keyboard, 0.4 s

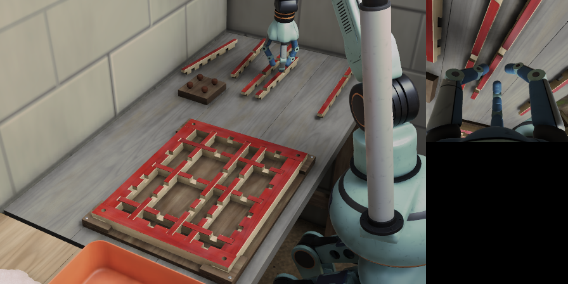R 210 826 1590, 0 100 0, 87 1 -50, 34, tips 0 -25 146, 21 12 146, -21 13 146. Base. Camera 889, 0 58 82, 100 0 0

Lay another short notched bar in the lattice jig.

> f8 w1 e1 x1
